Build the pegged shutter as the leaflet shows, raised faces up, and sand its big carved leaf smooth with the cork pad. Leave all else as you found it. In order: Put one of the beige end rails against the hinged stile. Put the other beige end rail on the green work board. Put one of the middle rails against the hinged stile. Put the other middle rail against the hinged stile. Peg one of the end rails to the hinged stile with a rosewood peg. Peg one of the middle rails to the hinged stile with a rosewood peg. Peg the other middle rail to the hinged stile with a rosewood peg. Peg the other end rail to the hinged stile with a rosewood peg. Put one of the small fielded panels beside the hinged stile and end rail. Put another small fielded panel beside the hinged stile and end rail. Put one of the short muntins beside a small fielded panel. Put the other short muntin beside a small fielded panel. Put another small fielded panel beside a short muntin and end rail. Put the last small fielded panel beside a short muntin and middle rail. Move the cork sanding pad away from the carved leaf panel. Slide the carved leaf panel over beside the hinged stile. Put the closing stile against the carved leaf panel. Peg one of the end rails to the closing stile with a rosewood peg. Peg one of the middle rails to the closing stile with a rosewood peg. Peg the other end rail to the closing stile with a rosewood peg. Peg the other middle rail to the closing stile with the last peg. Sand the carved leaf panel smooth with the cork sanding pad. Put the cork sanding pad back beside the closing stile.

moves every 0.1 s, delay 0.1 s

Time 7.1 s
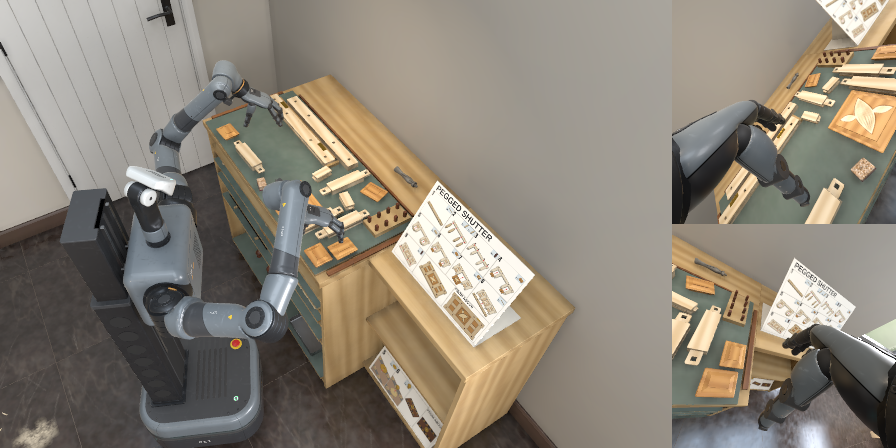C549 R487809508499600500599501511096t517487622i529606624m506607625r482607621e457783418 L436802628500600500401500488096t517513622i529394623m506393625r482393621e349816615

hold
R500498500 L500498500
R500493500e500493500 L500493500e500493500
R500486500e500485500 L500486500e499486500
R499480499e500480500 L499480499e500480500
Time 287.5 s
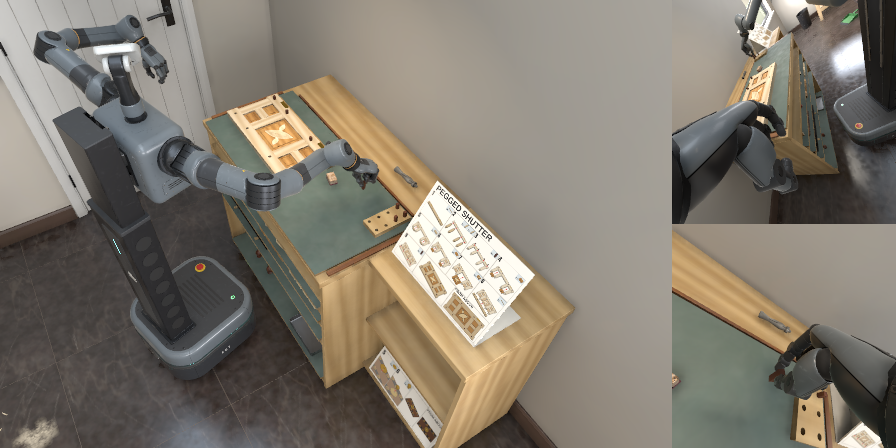C549 R521838593500600499590500543000t516537623i524556625m506545563r486543556e451765509 L320820718500600500417500556020t517479607i526428609m506456575r487460567e257750665

R460501537500488501500
R461500537500488500500
R461500537501488500500
R461501537501488500500e509515512
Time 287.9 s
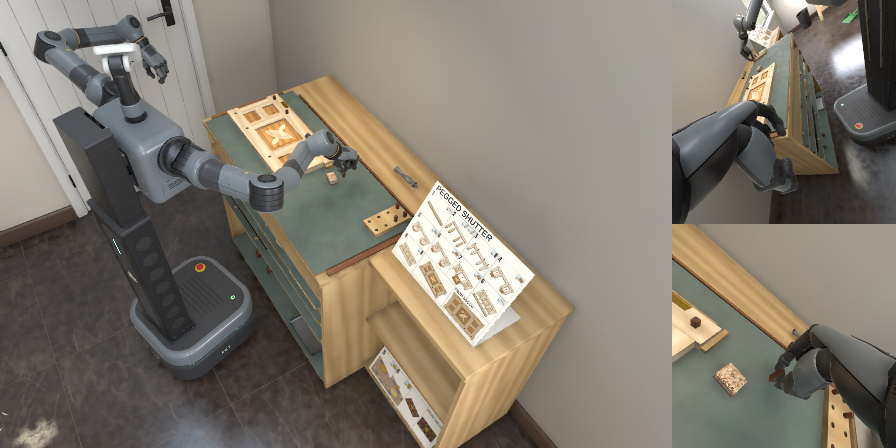C549 R505838606500600499582501557000t516537623i524556625m506545563r486543556e452769510 L320820718500600500417500556020t517479607i526428609m506456575r487460567e257750665

R461501538500488500500e511516515
R461500538500488501500e512521517
R461501537500488501500e511523520
R461500537500488500500e511521523
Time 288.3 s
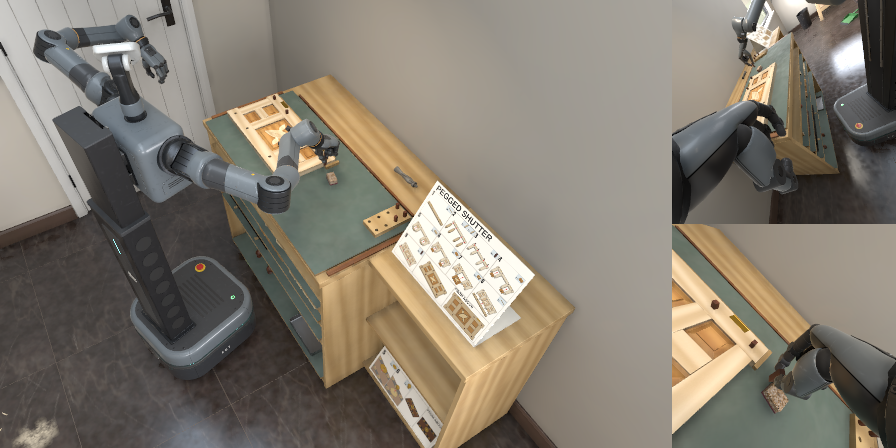C549 R488838623500600499571501570000t516537623i524556625m506545563r486543556e457776516 L320820718500600500417500556020t517479607i526428609m506456575r487460567e257750665

R461499537500488500500t505513496
R461500537501488501500
R462501537501488500500
R462501537500488500500
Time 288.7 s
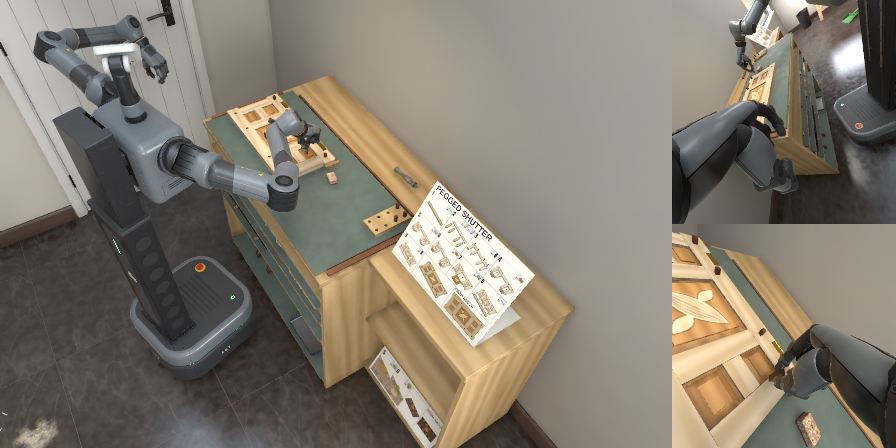C549 R471839639499600499557501582000t516537623i524556625m506545563r486543556e461786527 L320820718500600500417500556020t517479607i526428609m506456575r487460567e257750665

R461500538500488500500
R461500538500488500500
R460500538501488500500
R461500536501488500500e499509541
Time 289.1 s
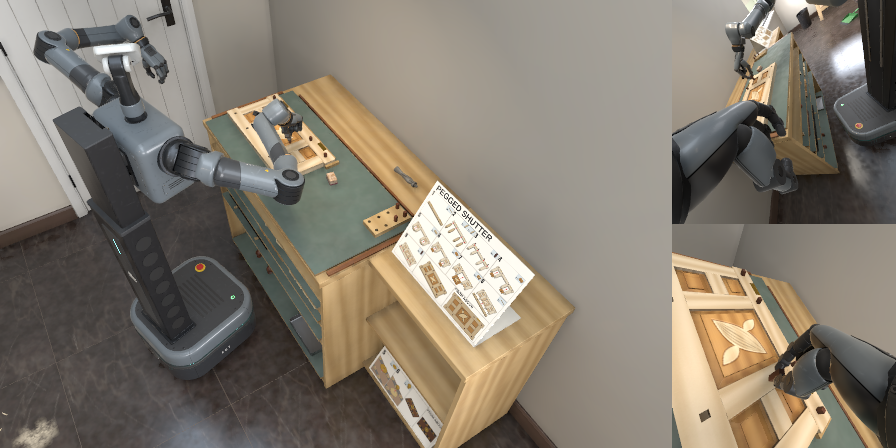C549 R454839655500600499541501591000t517537623i524556625m506545563r486543556e463794544 L320820718500600500417500556020t517479607i526428609m506456575r487460567e257750665

R461500537500488500500e498505541
R462500537500488500500
R461500537501488501500
R461500537501489501500
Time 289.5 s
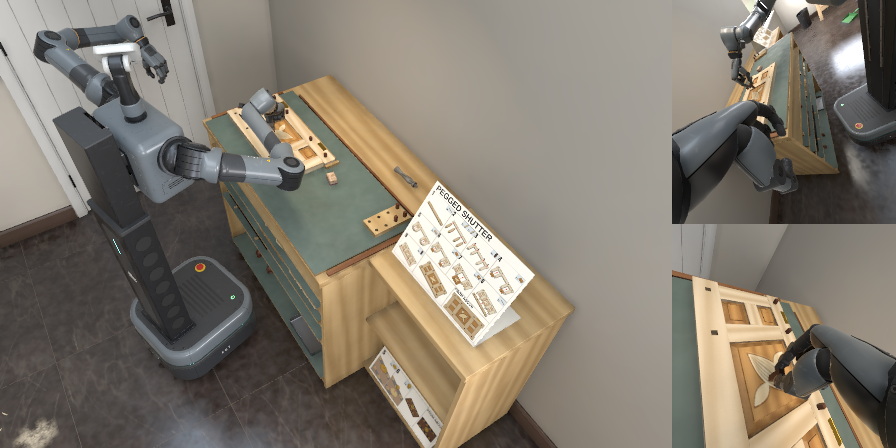C549 R437839671500600499524501597000t517537623i524556625m506545563r486543556e462798562 L320820718500600500417500556020t517479607i526428609m506456575r487460567e257750665

R461500537501489500500
R461500537501488500500
R460500537501488500500
R462500537500488500500e480494541
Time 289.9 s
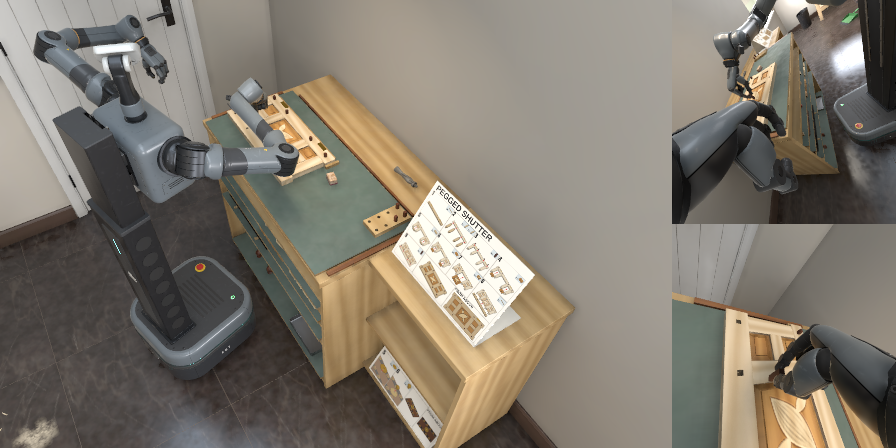C549 R419839687500600499506501600000t517537623i524556625m506545563r486543556e456800580 L320820718500600500417500556020t517479607i526428609m506456575r487460567e257750665

R461500537500488500500e478491540
R462500537501488500500
R467504531501490500500
R479513520501494500500
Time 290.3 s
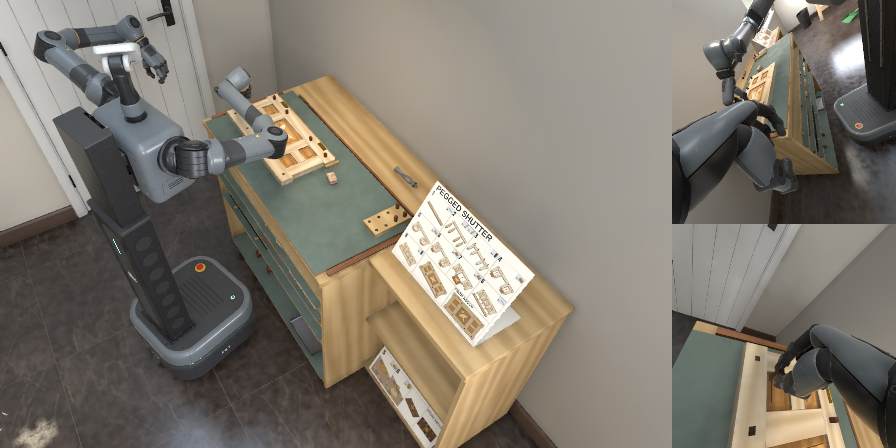C549 R400840705500600499486501599000t517537623i524556625m506545563r486543556e442796601 L320820718500600500417500556020t517479607i526428609m506456575r487460567e257750665

R491514510501497501500
R498508503
R501501500501500500500
hold
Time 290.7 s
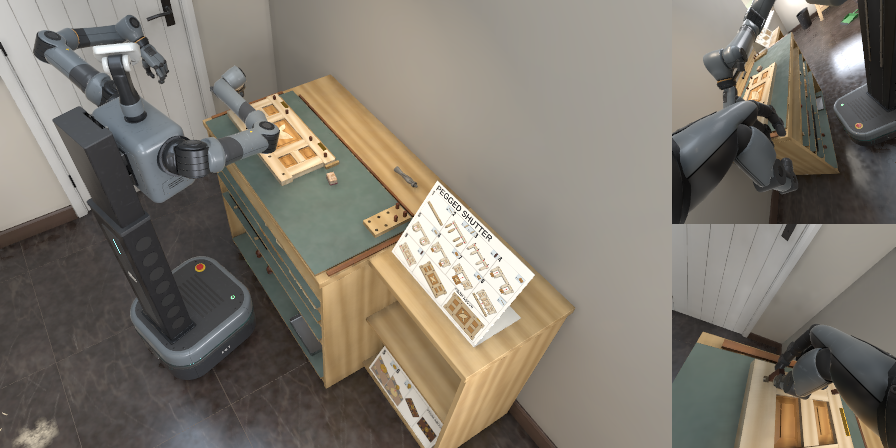C549 R396844709500600499482501598000t517537623i524556625m506545563r486543556e440798603 L320820718500600500417500556020t517479607i526428609m506456575r487460567e257750665

hold
hold
hold
R500500499
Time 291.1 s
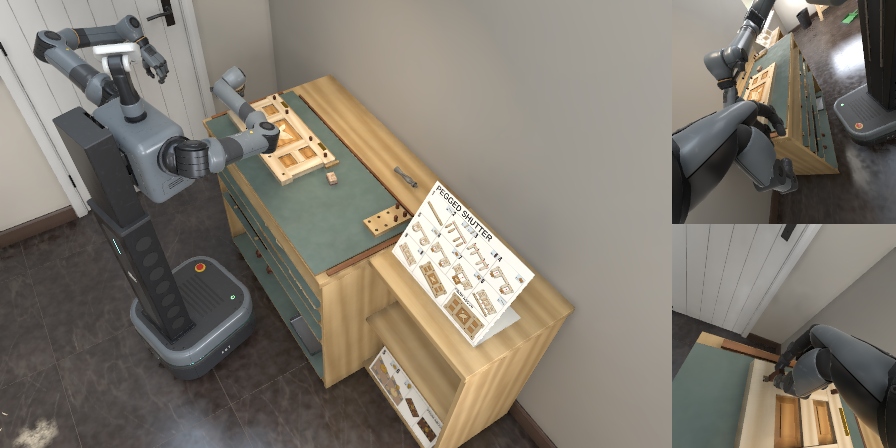C549 R396844709500600499482501598000t517537623i524556625m506545563r486543556e440798603 L320820718500600499417501556020t517479607i526428609m506456575r487460567e257750665

hold
hold
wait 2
R499502499502503502500
R497504499504506503500
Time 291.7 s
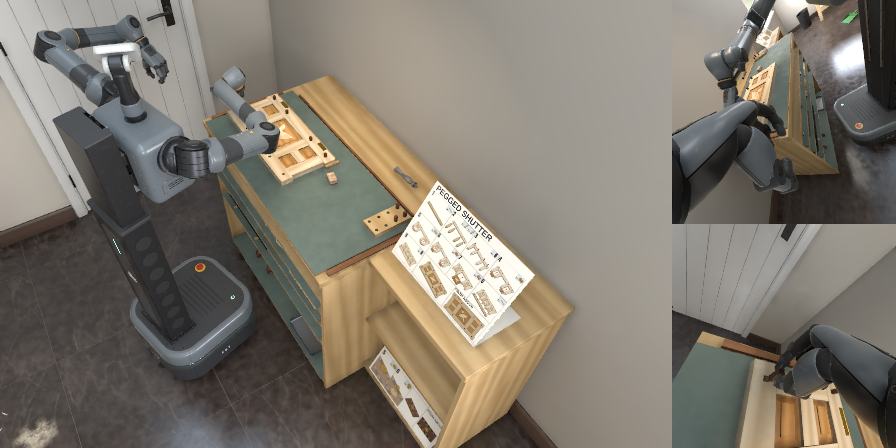C549 R396844709500600500483500598000t517537623i524556625m506545563r486543556e440798603 L320820718500600499417501556020t517479607i526428609m506456575r487460567e257750665

R498506499
R500505500502502501500
R500506500
R500507500500500500500
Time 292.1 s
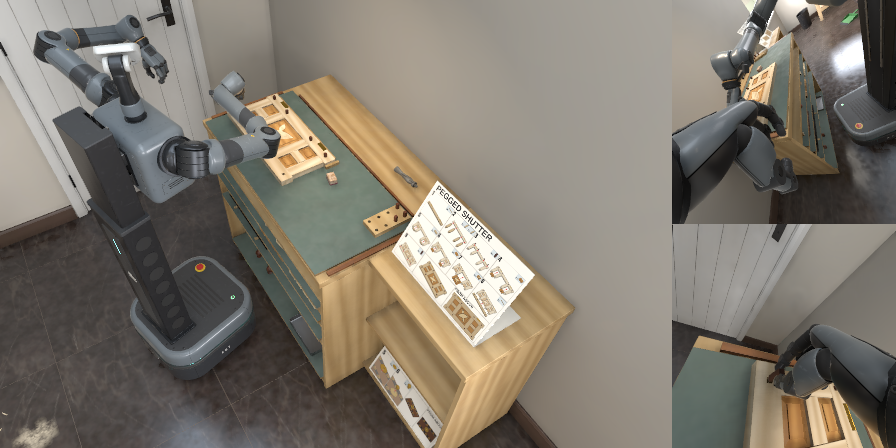C549 R395846709497600504488496599000t517537623i524556625m506545563r486543556e440801601 L320820718500600500417501556020t517479607i526428609m506456575r487460567e257750665

R500507500
R500508499
R500509499
R500508500
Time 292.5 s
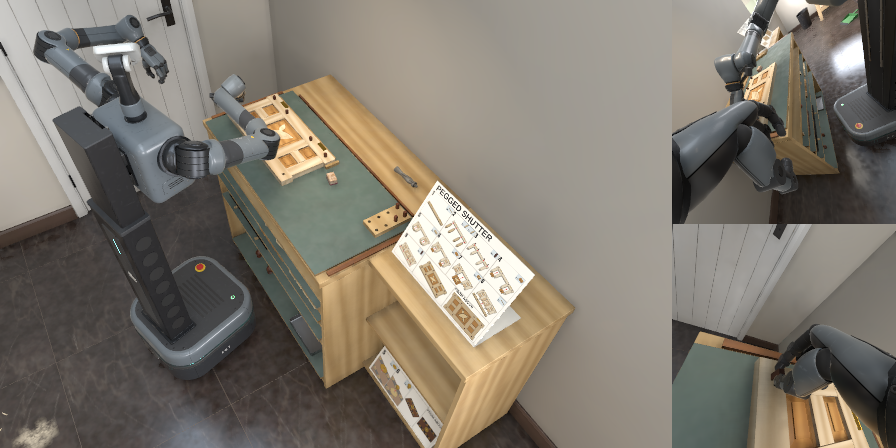C549 R395850708497600504488496599000t517537623i524556625m506545563r486543556e439803601 L320820718500600500417500556020t517479607i526428609m506456575r487460567e257750665

R500505500
hold
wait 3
Rt502506498i499493497
Rt499500500i500499500
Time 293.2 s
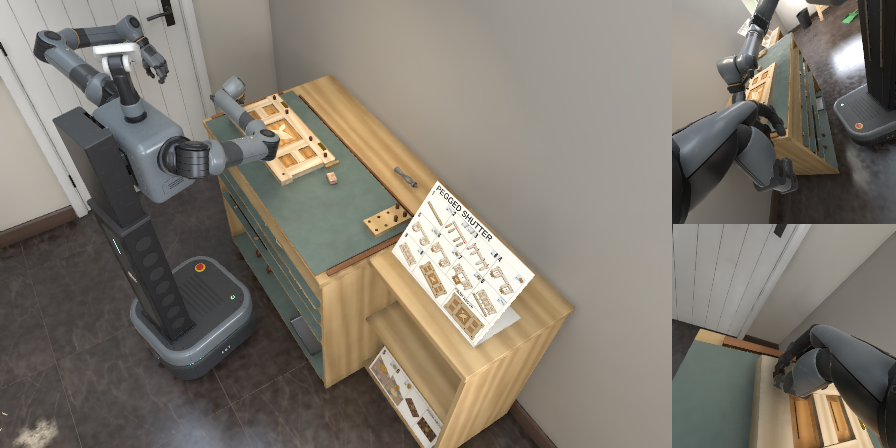C549 R395851708497600504488496599000t517537623i524557625m506545563r486543556e439804601 L320820718500600500417500556020t517479607i526428609m506456575r487460567e257750665

Rt500499500i500501500
Rt500498500i500501500
Rt500497500i500501499
Rt500496500i500502499
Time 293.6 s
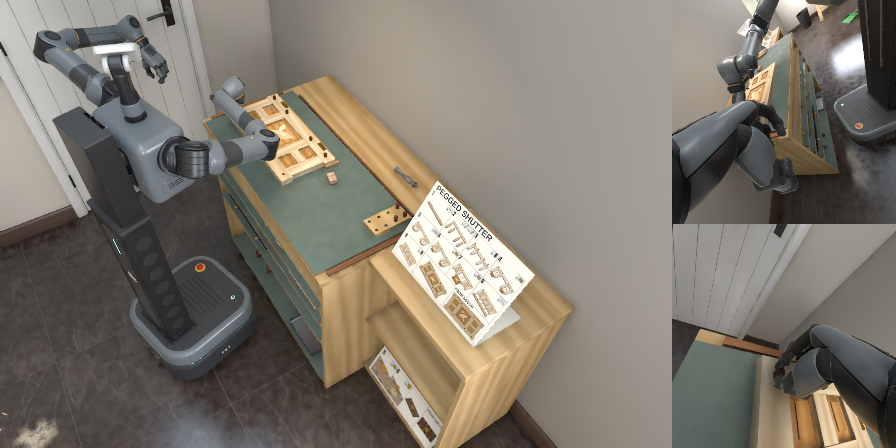C549 R395851709497600504488496599000t516536623i525559625m506545563r486543556e439804601 L320820718500600500417501556020t517479607i526428609m506456575r487460567e257750665

Rt501491501i501506500m500499504r500498504
Rt501490501m500500506r500497506
Rt501489501m500500506r500498507
Rt501490501i500501500m500500506r500499506
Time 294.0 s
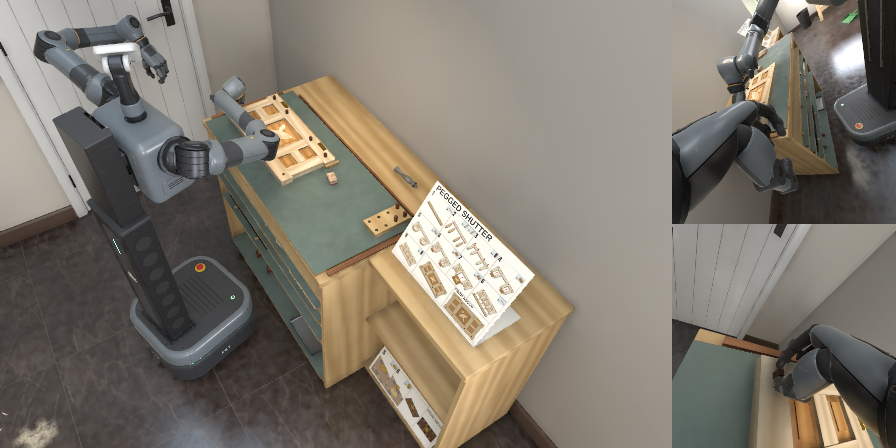C549 R395851709497600504488496599005t517533623i525564625m506544567r487541560e439804601 L320820718500600499417501556020t517479607i526428609m506456575r487460567e257750665

Rt500492501m500500505r500500504
Rm500499504
R500500500r500500501
R500499500m500500501r500500501
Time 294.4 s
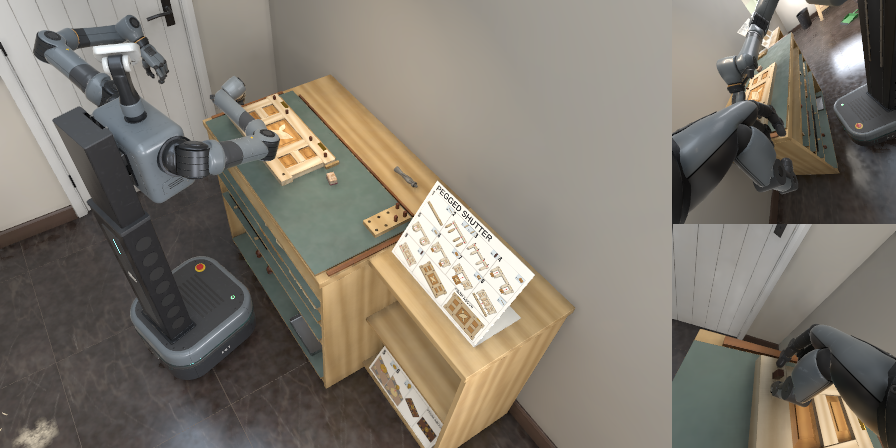C549 R395851709497600504488496599012t517526623i525565625m506544574r487540566e439804601 L320820718500600500417501556020t517479607i526428609m506456575r487460567e257750665

R500495499t499497501
R500489499t500499500
R504482497500501500500t500504500
R510477491500502500500t500505500
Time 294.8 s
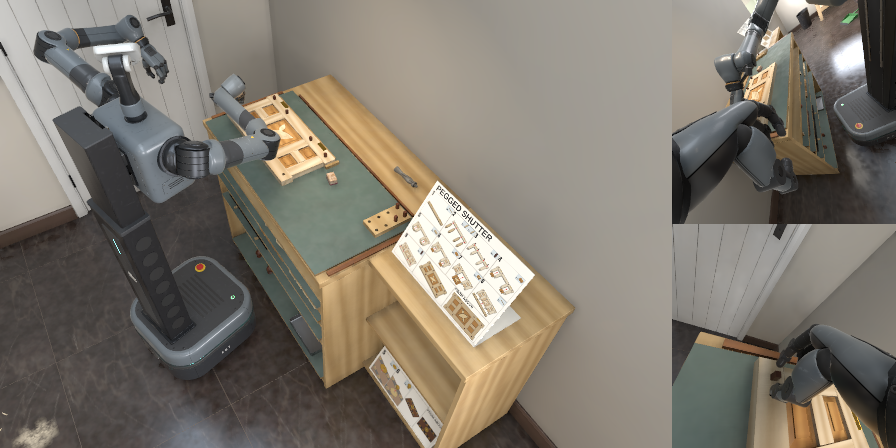C549 R395848708497600503488496599015t517523624i525565625m506544575r487540567e440803601 L320820718500600499417501556020t517479607i526428609m506456575r487460567e257750665

R519481481500505500500t500504500e519493483
R530490469500508500500e525498471
R538498462499510500500e526503462
R540500460499511500500e524504459
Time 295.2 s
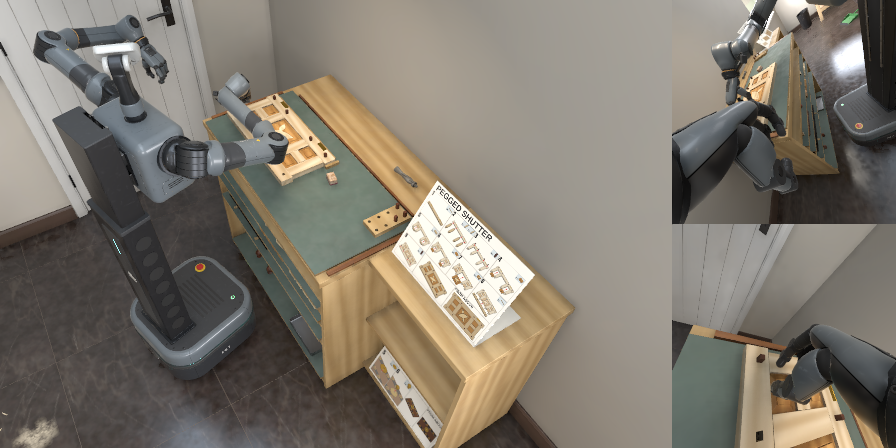C549 R405842699498600504497496600011t517527624i525565625m506544575r487540567e447801593 L320820718500600499417501556020t517479607i526428609m506456575r487460567e257750665

R540500460499511500500e521502458
R539500461499511500500e518500457
R539500461499511500500
R540501460499511500500
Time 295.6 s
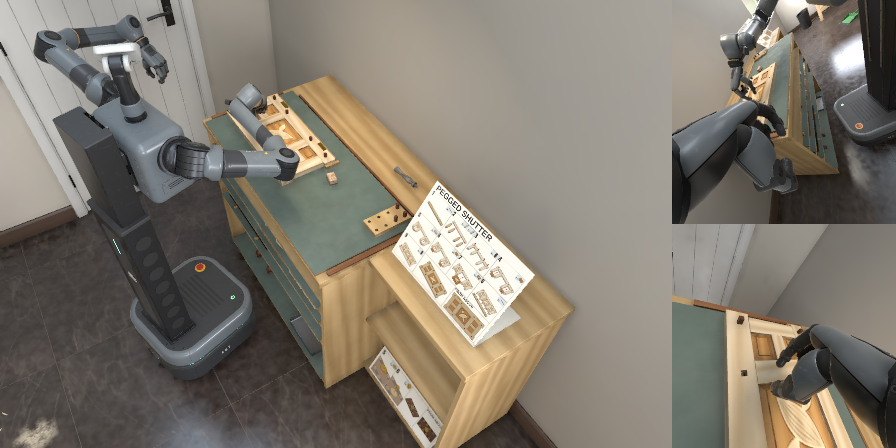C549 R423841682498600504514496599011t517527624i525565625m506544575r487540567e457802575 L320820718500600499417501556020t517479607i526428609m506456575r487460567e257750665

R540500460499511500500
R539500461499511500500
R539500461499510500500e506487456
R539500461499510500500
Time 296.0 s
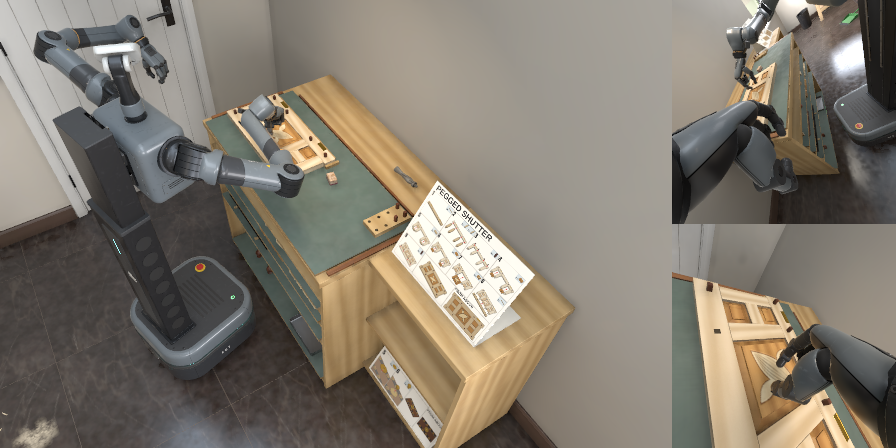C549 R440841665499600504530497595011t517527624i525565625m506544575r487540567e461801555 L320820718500600499417501556020t517479607i526428609m506456575r487460567e257750665

R540500461499511500500
R539500461499511500500
R539500460499511500500
R539500461499511500500
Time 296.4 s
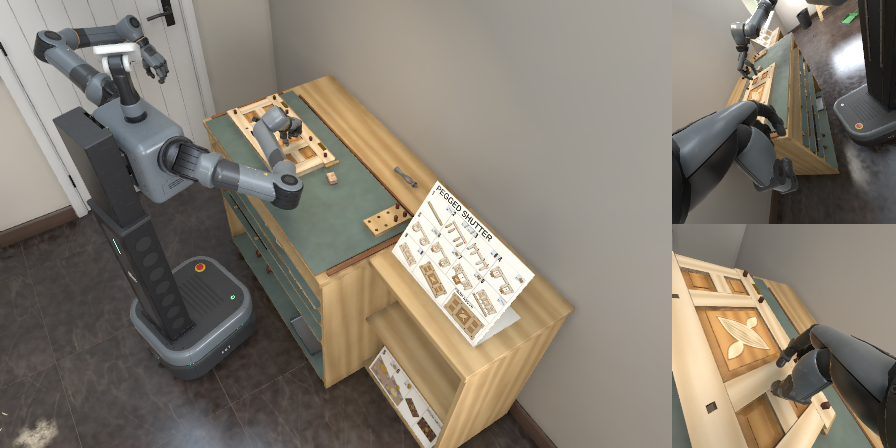C549 R457841648499600503544497590011t517527624i525565625m506544575r487540567e462794536 L320820718500600499417501556020t517479607i526428609m506456575r487460567e257750665

R539500461499511500500e492475465
R539499461499510500500e491470469
R539499461499510500500
R539500461499511500500
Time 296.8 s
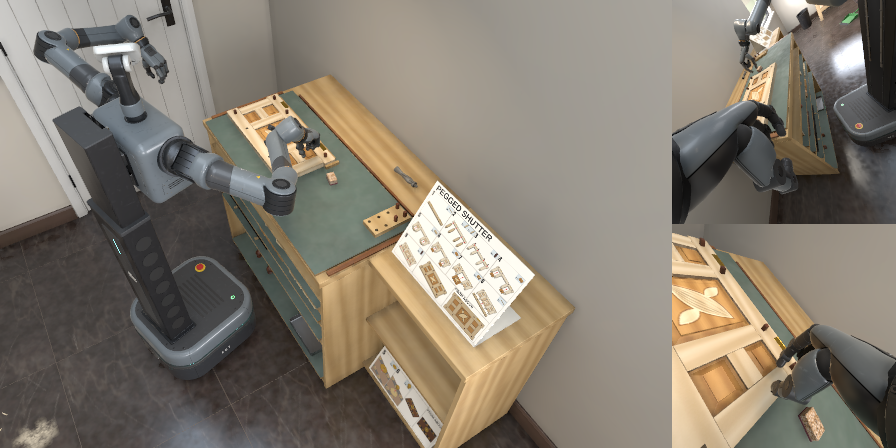C549 R475841631499600502558498581011t517527624i525565625m506544575r487540567e459783521 L320820718500600499417501556020t517479607i526428609m506456575r487460567e257750665

R539500461499511500500
R539500461499511500500
R539499462499510500500
R539500461499511500500
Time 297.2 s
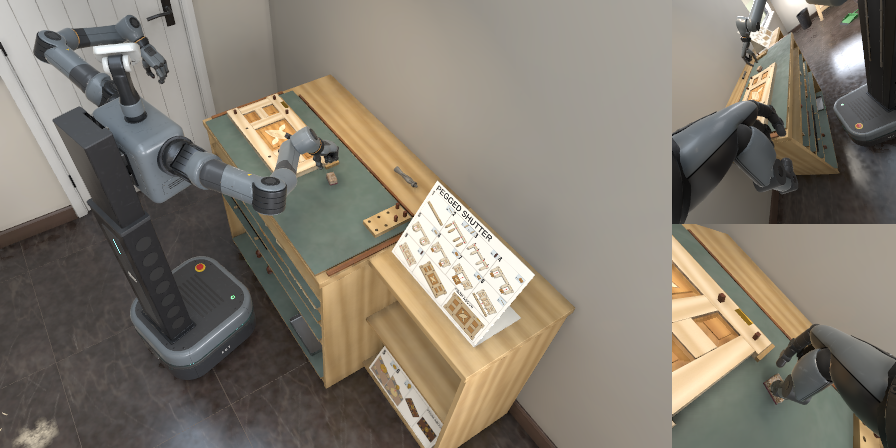C549 R492841614500600501571499571011t517527624i525565625m506544575r487540567e453772511 L320820718500600499417501556020t517479607i526428609m506456575r487460567e257750665

R539499461500511500500
R539500461500511500500
R539500461499511499500
R540500461499511499500
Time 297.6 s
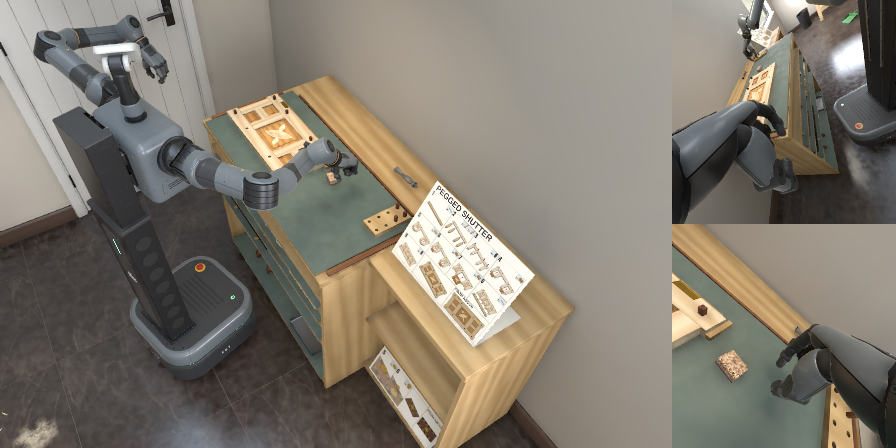C549 R509841598500600501581500558011t517527624i525565625m506544575r487540567e449763507 L320820718500600499417501556020t517479607i526428609m506456575r487460567e257750665

R539499461499510500500
R539499461499510500500
R539499461499511500500
R540500460500511500500
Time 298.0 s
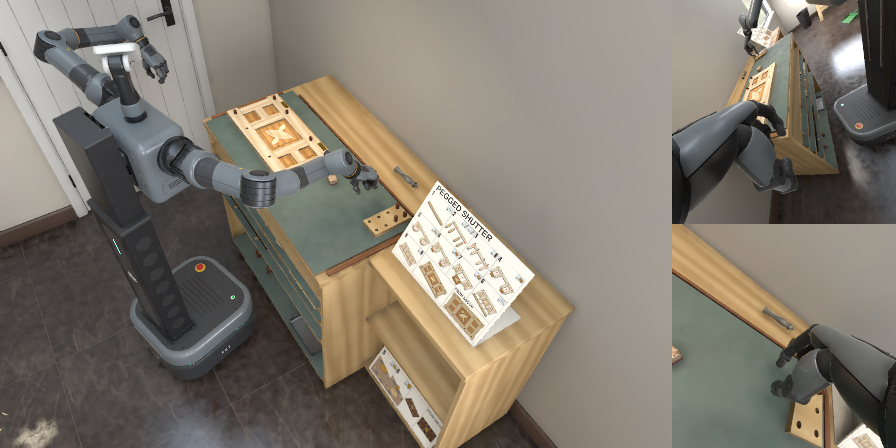C549 R528840579500600500590500543011t517527624i525565625m506544575r487540567e448761506 L320820718500600500417501556020t517479607i526428609m506456575r487460567e257750665

R539500461500511499500
R539500461499511499500
R536499465499510500500
R530499470499508500500
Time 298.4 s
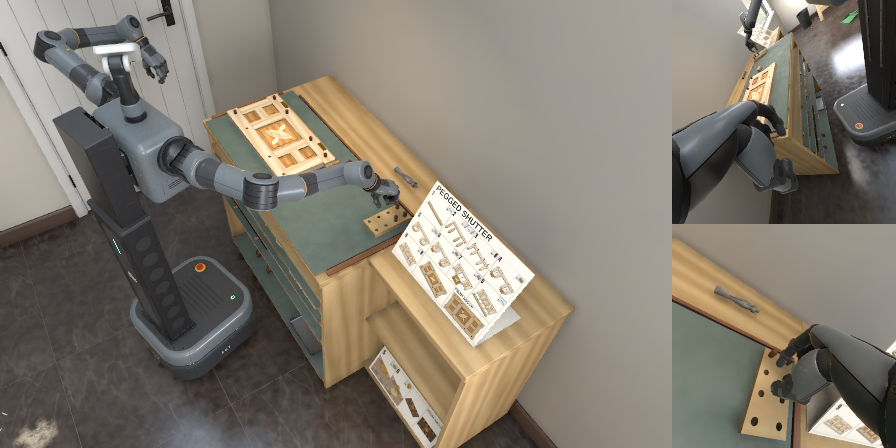C549 R543841564500600500595500530011t517527624i525565625m506544575r487540567e449763507 L320820718500600500417501556020t517479607i526428609m506456575r487460567e257750665

R520499480499506499500
R509499491
hold
hold
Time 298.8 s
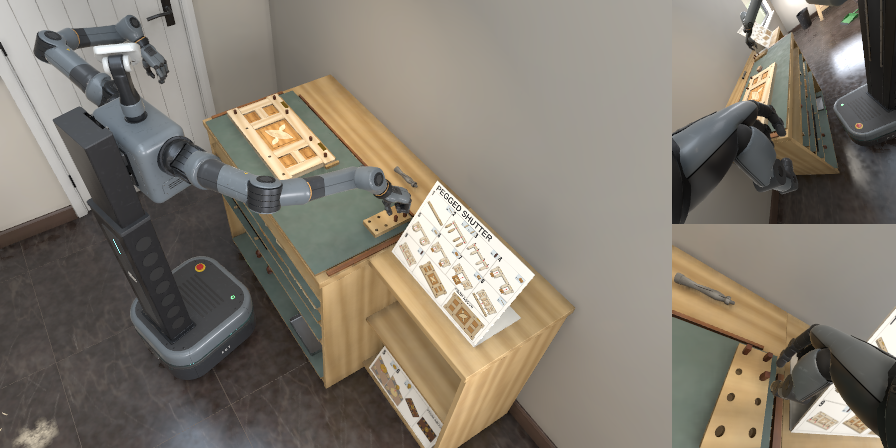C549 R550840557500600499597500523011t517527624i525565625m506544575r487540567e451767508 L320820718500600500417500556020t517479607i526428609m506456575r487460567e257750665

hold
hold
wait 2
R503509503501502501500
R505518506501503501500
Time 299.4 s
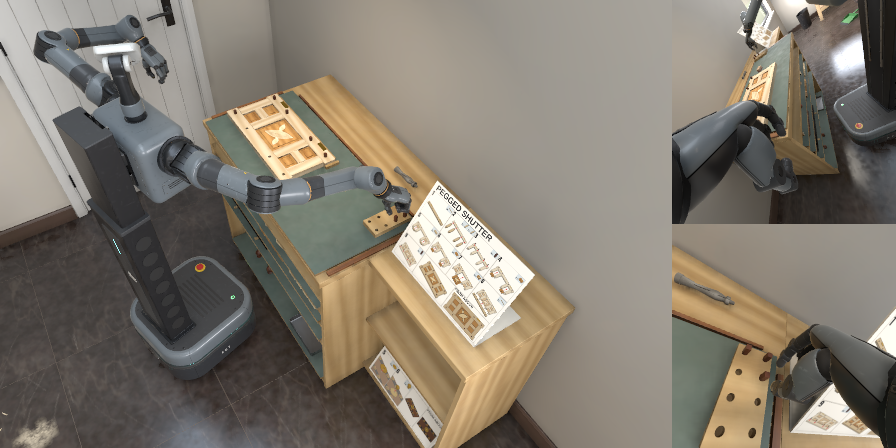C549 R550840557500600499597500523011t517527624i525565625m506544575r487540567e451767508 L320820718500600500417500556020t517479607i526428609m506456575r487460567e257750665

R504521505e507513507
R502518501500501500500
R500513500
R499510499
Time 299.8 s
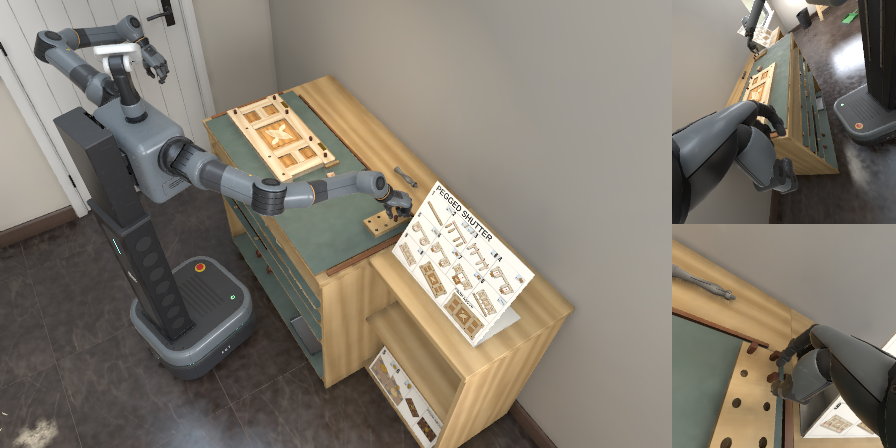C549 R552848559499600500598501520011t517527624i525565625m506544575r487540567e453773510 L320820718500600499417500556020t517479607i526428609m506456575r487460567e257750665

R500506500
hold
hold
hold
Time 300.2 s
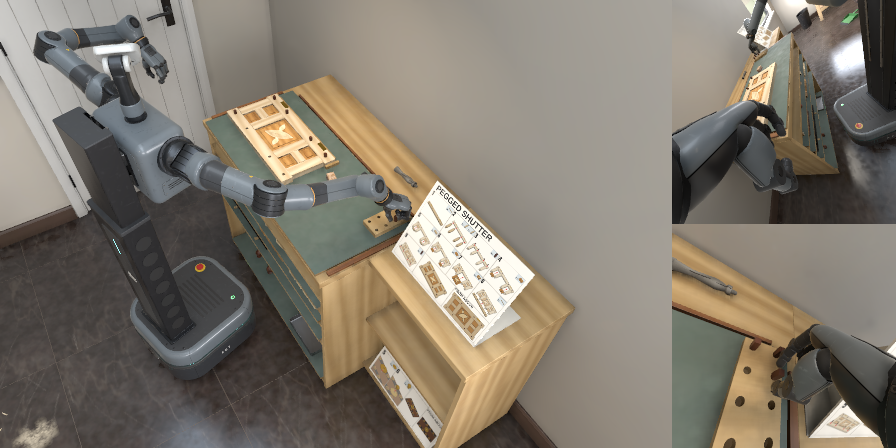C549 R552851559499600500598501520011t517527624i525565625m506544575r487540567e453774511 L320820718500600500417500556020t517479607i526428609m506456575r487460567e257750665

hold
Rt500506500i500495500
hold
Rt500506500i500494500
Rt500506500i500494500
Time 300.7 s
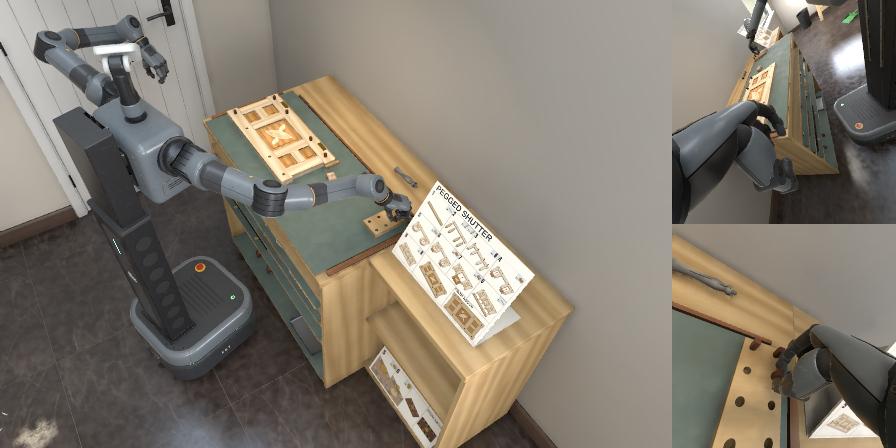C549 R552851559499600500598501520003t517533624i525560625m506544575r487540567e453774511 L320820718500600500417500556020t517479607i526428609m506456575r487460567e257750665

Rt500506500i500494500
Rt500506500i500494500
Rt501505498i500495498
Rt501510496i499490495m500500497r500500497
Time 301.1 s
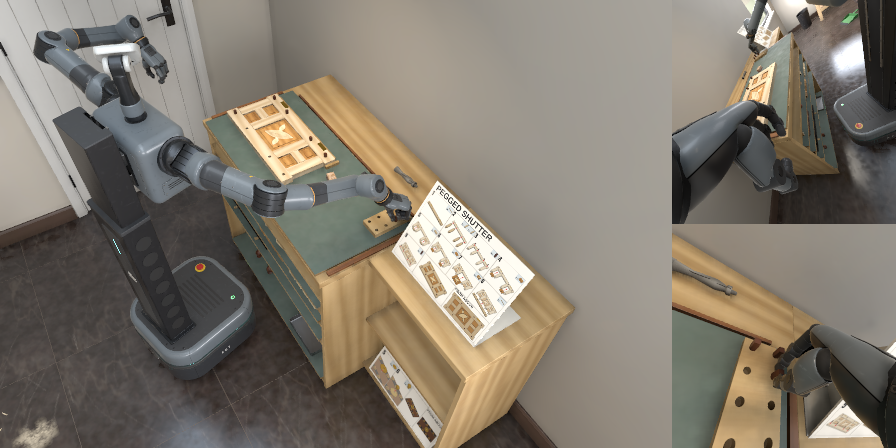C549 R552851559499600500598501520000t516536625i524557626m506544575r487540567e453774511 L320820718500600500417500556020t517479607i526428609m506456575r487460567e257750665

Rt502514494i499486493
Rm500500497r500500497
Ri499487495m500500497r500500497
Rt504513496m500500497r500500497
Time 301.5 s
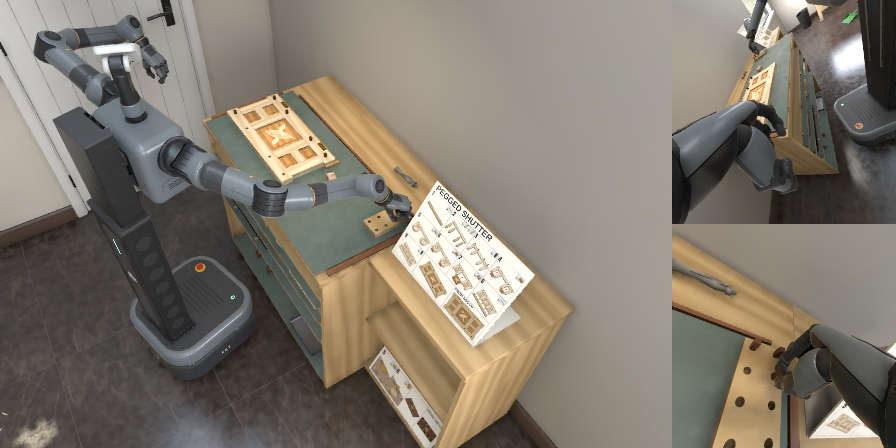C549 R552851559499600500598501520000t515537623i524556625m506544571r487540563e453774511 L320820718500600500417500556020t517479607i526428609m506456575r487460567e257750665

R500494500m500500497r500500497
R500485500
R498475502500499500500m500500497r500501497
R494468505500498500500
